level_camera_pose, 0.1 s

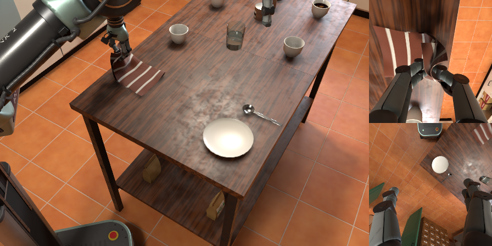R 134 360 637, 0 100 0, -21 0 98, 126, tips 0 -75 146, 12 74 147, -12 74 147. L -262 859 1093, -3 100 1, -83 -3 56, 0, tips 0 9 146, 12 -4 147, -12 -5 147. Camera 951, -1 76 65, 100 1 0
R534590409500600500479500598126t500500500i500500500m500500500 L435715523497600501417497556000t500500500i500500500m500500500

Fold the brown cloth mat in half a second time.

L442713518487599508418485555000t500481490i500514493m500514493
